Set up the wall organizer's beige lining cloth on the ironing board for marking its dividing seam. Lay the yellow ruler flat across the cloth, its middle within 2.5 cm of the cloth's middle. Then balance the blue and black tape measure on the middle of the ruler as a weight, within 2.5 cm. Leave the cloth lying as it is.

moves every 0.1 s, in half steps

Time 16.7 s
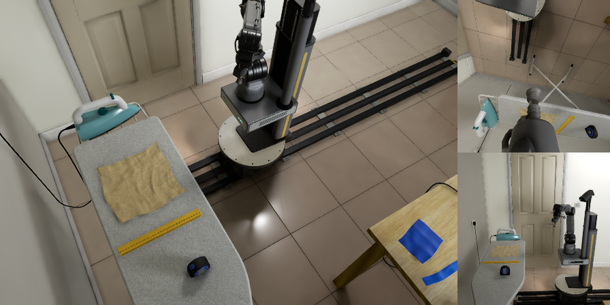C556 R520752500487599497582509444040e536725585

hold
R500496500
R500488500e500488500
R500478500e500476500
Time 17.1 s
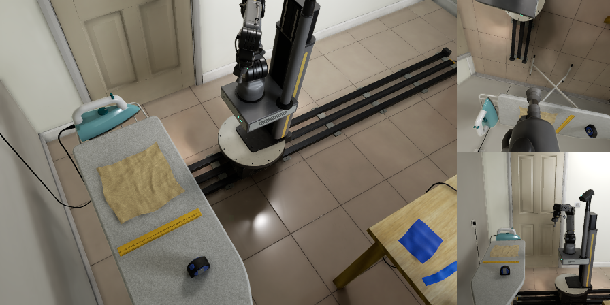C556 R520750500487599497582509444040e536724585

R500468500e500466500
R500458500e500462500
R500450500e500460497
R500454500e501460499
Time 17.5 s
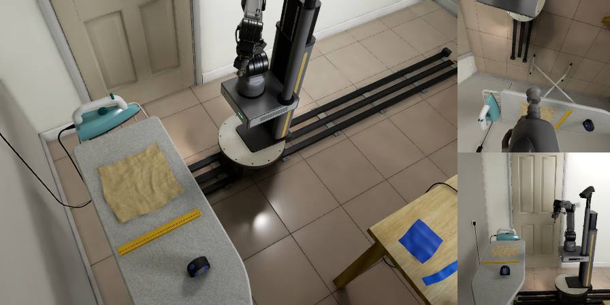C556 R520740500487599497582509444040e536716585

R500458500e501460499
R500462500e500460500
R500462500e499460501
R500460500e500460500
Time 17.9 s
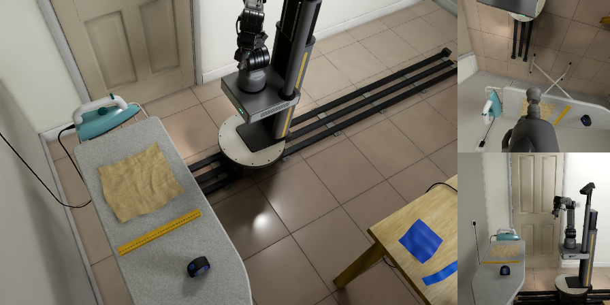C556 R520731500487599497582509444040e536707584

R500462500e500460500
R500460500e500460500
R500458500e500460500
R500462500e500460500
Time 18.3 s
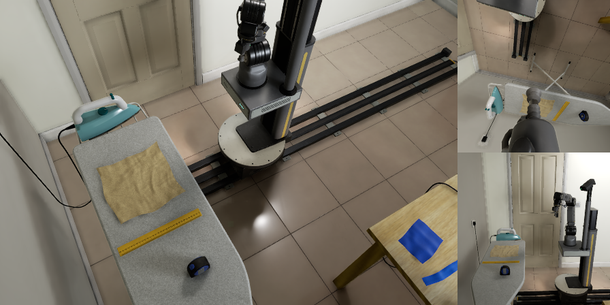C556 R520723500487599497582509444040e536699584

R500462500e500460500
R500460500e500460500
R500462500e500460500
R500462500e500460500
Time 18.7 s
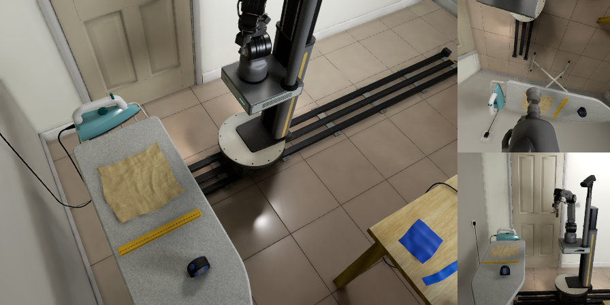C556 R520715500487599497582509444040e536690584

R500460500e500460500
R500460500e500460500
R500462500e500460500
R500466500e499460501
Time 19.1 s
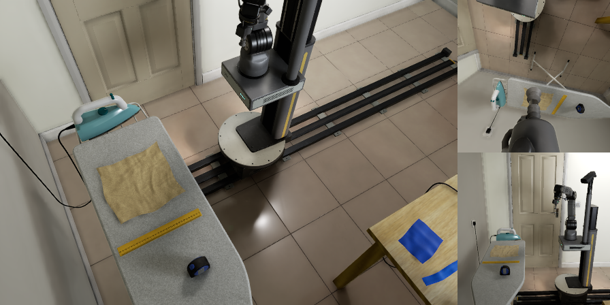C556 R520705500487599497582509444040e536681584

R500476500e498464504
hold
hold
R500498500
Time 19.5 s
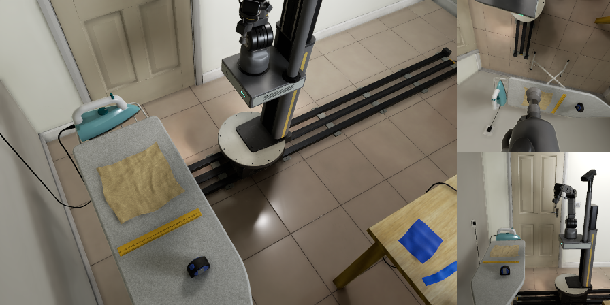C556 R520703500487599497582509444040e536676585

hold
hold
hold
B503500501
B510500503
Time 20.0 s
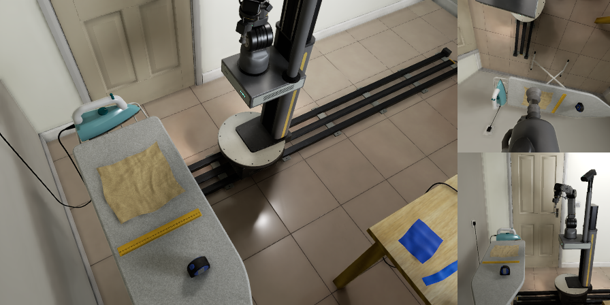C556 R520703500487599497582509444040e535676585

B521500506
B532500508
B541500511
B548500513
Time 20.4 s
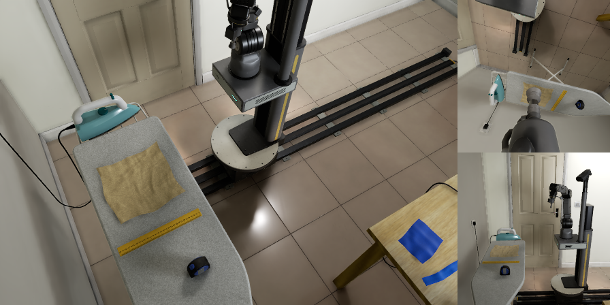C556 R511703493487599497583509446040e524676578

B555499515
B560498517
B564498518
B566497518
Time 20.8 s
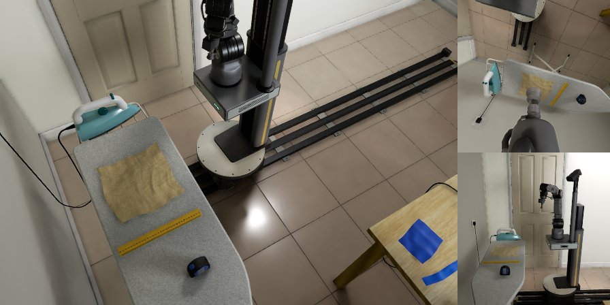C556 R490703476487599496586509451040e502676564

B567496518
B565495518
B561494517
B557494516
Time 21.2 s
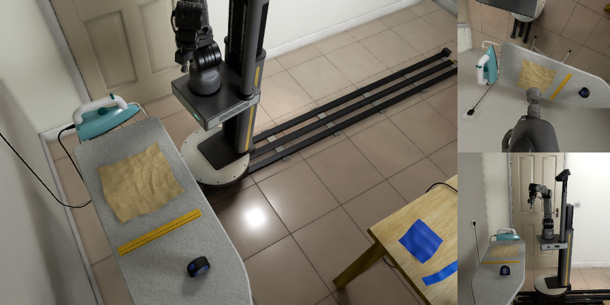C556 R470703461488599496589509455040e477676549

B551494515
B543494512
B534495510
B525496507
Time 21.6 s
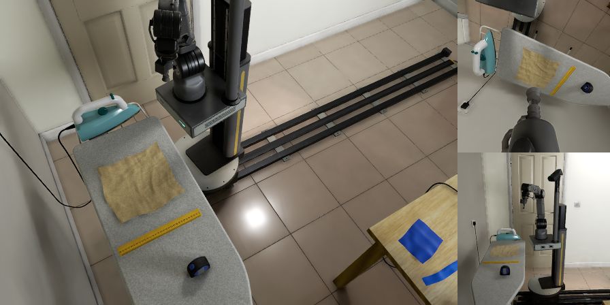C556 R457703451488599495591509459040e460676538

B515497504
hold
hold
hold
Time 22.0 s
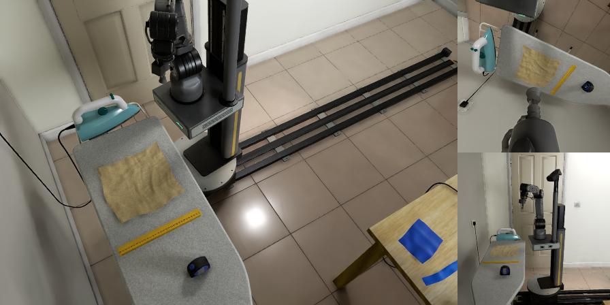C556 R456703450488599495591509459040e456676537

hold
hold
hold
R498510489494502500500
R496522474486504499500
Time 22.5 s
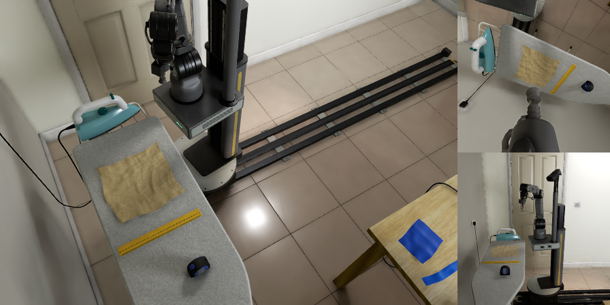C556 R456704449488599494590508458040e456676537

R495532461479510497500
R496538453472514495500
R495548443468516494500
R493554437468518491500
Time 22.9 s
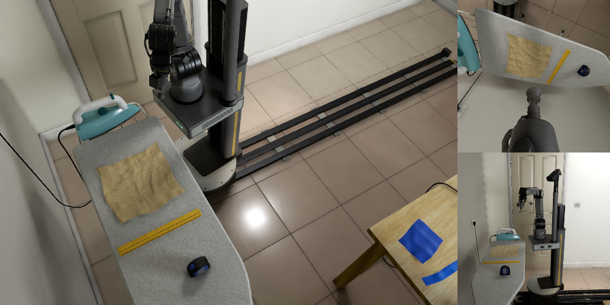C556 R455711440489597478587499451040e456676537

R491556433468520491500
R492556430468520491500
R492558430468518488500
R492558430468518488500
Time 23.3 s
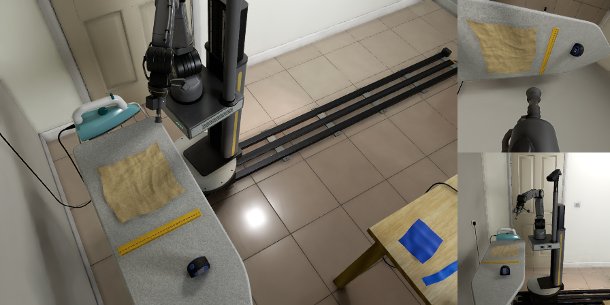C556 R453723426491590458578480441040e458676533

R492558430468518488500
R492558430468516485500
R492558430473516484500
R492558430481518485500
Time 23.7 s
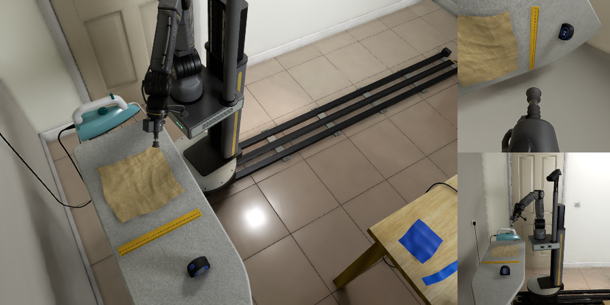C556 R450738409493578438566457438040e463676523

R493558429492518485500
R492558430504516486500
R493558432515516484500
R492558430524518482500
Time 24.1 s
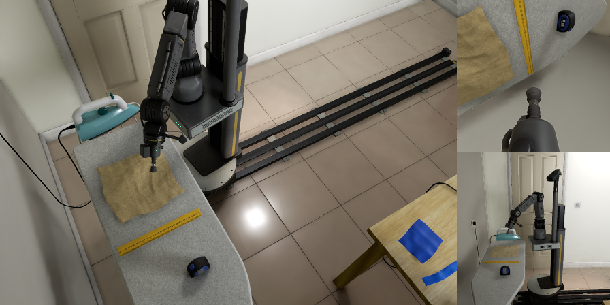C556 R448750393493580441551452429040e470681503

R492558430525518483500e522554392
R491558433526520485500
R494560436528520486500
R493564437528520486500
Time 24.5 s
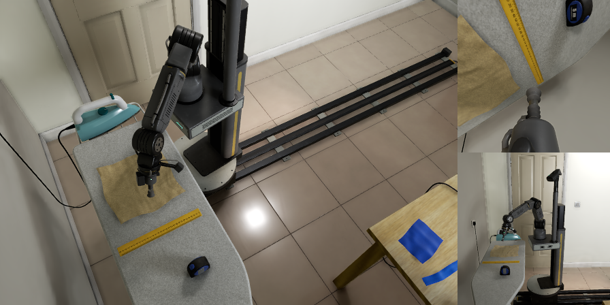C556 R446762380496590457536461415040e472695479

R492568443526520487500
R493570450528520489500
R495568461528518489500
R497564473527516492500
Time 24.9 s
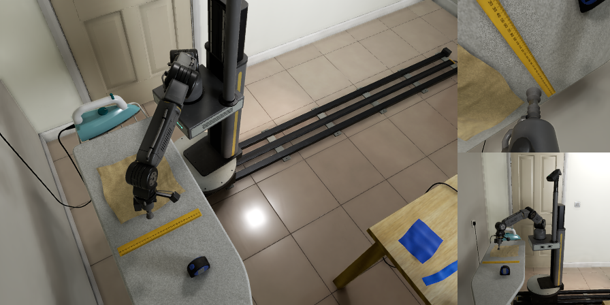C556 R445779367501598480518480404040e467717460

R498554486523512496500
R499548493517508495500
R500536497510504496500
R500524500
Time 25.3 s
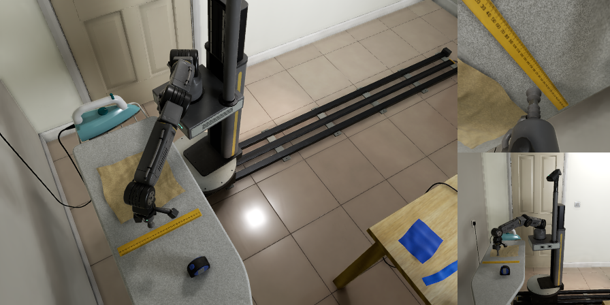C556 R444790365504600494510494401040e462732453

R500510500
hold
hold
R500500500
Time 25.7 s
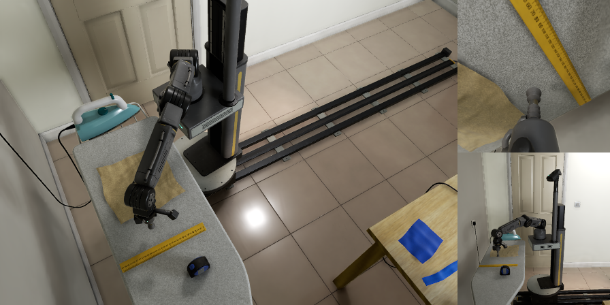C556 R444791365504600494510494401040e462733453

hold
hold
R519502497
R540502491497500500500
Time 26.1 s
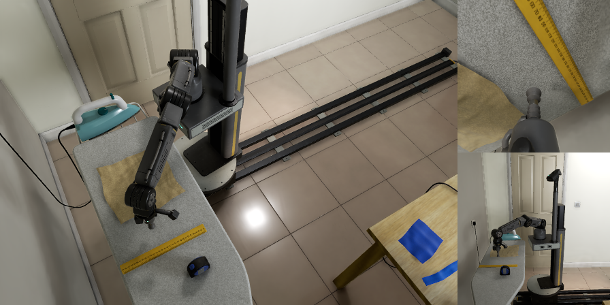C556 R446791365504600494510493401040e463733453

R560504487496500498500
R570504486496500498500
R570504486496500498500
R563502487496500498500
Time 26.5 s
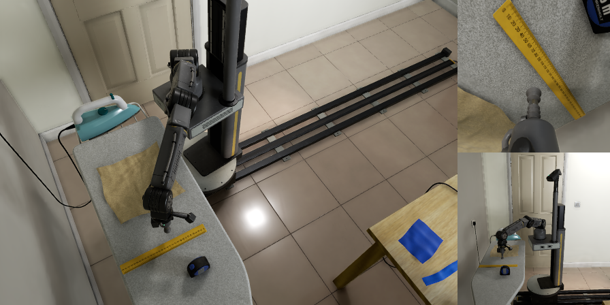C556 R460792362505599491510490401040e469734453

R546502491497500497500
R532502493
R516500497
hold
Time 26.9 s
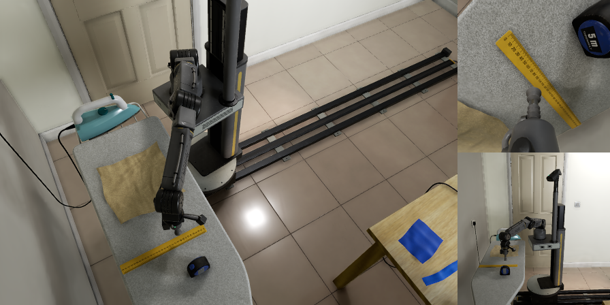C556 R467792360506599490510489401040e471736452

hold
hold
hold
R516512500500500500460
R530524500e523510501
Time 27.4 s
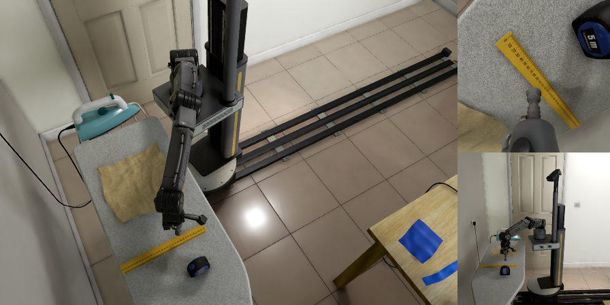C556 R469793360506599490510489401040e472736452

R531532502
R524532503
R517532501
R510530499
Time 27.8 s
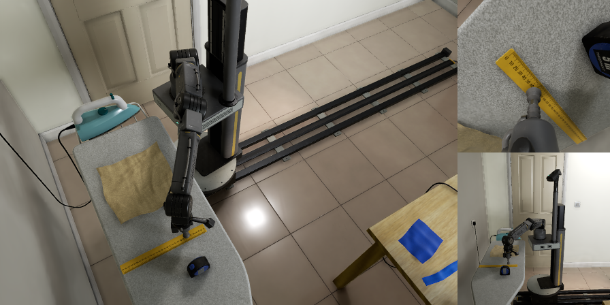C556 R474800360506599490510489401000e476739452

R503524500
R500516500
R500510500
hold
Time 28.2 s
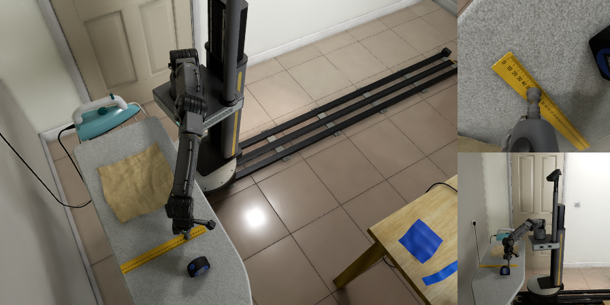C556 R475803360506599489510489401000e476740452

hold
R500488503
R498468507
R487450525
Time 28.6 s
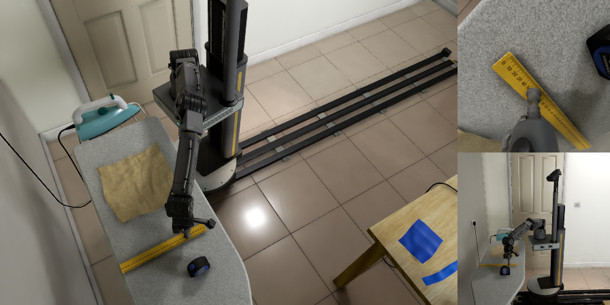C556 R475800361506599490510489401000e476737452

R476450548
R466462573e521396551
R458480588503500503500
R454492596505500503500
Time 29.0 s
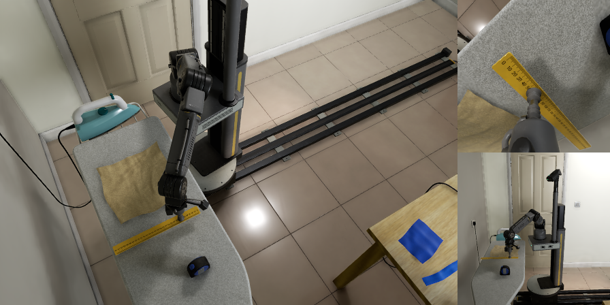C556 R468792376506599489510489401000e480716463

R453500598505500503500
R453502598507498505500
R453500598508498503500e496446546
R453500598508498503500
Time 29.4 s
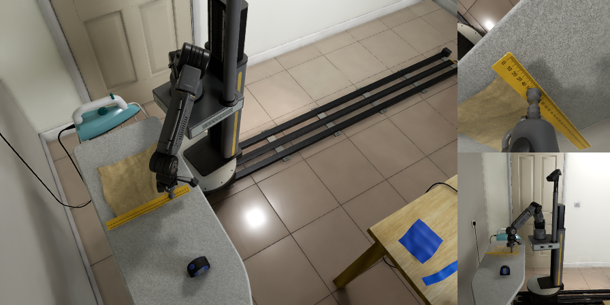C556 R458792397504600493511493401000e479701474

R454502596507498505500
R458504591507498505500
R459506584507500505500
R466514567505500503500e494482524
